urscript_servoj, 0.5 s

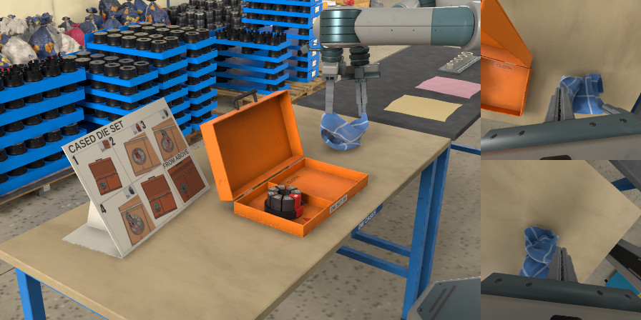R joints 83 15 -100 90 -84 75 -37, 553 21 913, -20 10 -97, -93 -34 15, 3. L joints 92 41 -104 106 -92 75 -91, 589 201 966, 0 -5 -100, 41 -91 5, 2. Torso joints 786. Base. Camera -256 1838 1589, 54 -74 -40, -81 -59 0
servoj([1.4442, 0.2581, -1.7496, 1.5622, -1.4729, 1.3092, -0.6375]) # right
rq_move(250) # right
servoj([1.5971, 0.7152, -1.8108, 1.8474, -1.6002, 1.3024, -1.5874]) # left
rq_move(251) # left
set_torso([0.786])
set_base([0.000, 0.000, 0.0000])

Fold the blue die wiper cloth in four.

servoj([1.4963, 0.4386, -1.6107, 1.4907, -1.1692, 1.4281, -0.6564]) # right
rq_move(246) # right
servoj([1.7068, 0.5402, -1.8084, 1.5643, -1.2714, 1.5743, -1.1235]) # left
rq_move(255) # left
set_torso([0.785])
set_base([0.000, 0.000, -0.0004])
